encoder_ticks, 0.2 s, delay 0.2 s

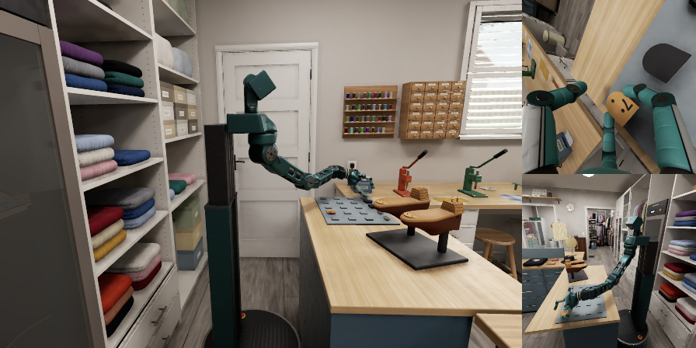R joints -45 52 48 -69 -48 -109, 677 400 975, 67 3 -74, -74 1 -67, 58, tips 0 -46 152, 28 16 153, -29 16 153. Torso joints 637. Base. Camera 161 -1211 1433, -7 98 -21, 100 7 -2
1533,2640,2594,1258,1504,802,58,0,-46,152,28,16,153,-29,16,153,637,0,0,2048

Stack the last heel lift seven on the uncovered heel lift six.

1598,2664,2664,1418,1456,937,43,0,-46,152,16,9,149,-16,9,149,637,0,0,2048
